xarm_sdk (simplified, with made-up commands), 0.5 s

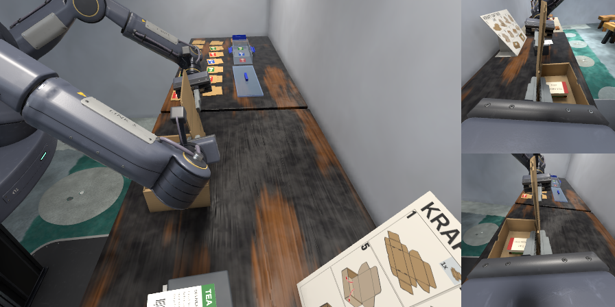R 622 -64 969, 4 94 -34, 99 2 16, 8. L 622 109 968, 5 -94 -35, -99 1 -16, 6. Base. Camera 664 -554 1307, 7 79 -61, 99 -11 -2
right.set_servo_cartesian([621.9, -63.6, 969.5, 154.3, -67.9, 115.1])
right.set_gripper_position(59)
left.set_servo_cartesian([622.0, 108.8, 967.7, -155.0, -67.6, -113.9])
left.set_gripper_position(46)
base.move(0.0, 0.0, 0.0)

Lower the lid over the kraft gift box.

right.set_servo_cartesian([587.7, -66.0, 955.7, 122.0, -55.8, 142.9])
right.set_gripper_position(0)
left.set_servo_cartesian([586.8, 111.4, 954.0, -122.3, -55.3, -143.0])
left.set_gripper_position(4)
base.move(-0.1, 0.1, 0.0)
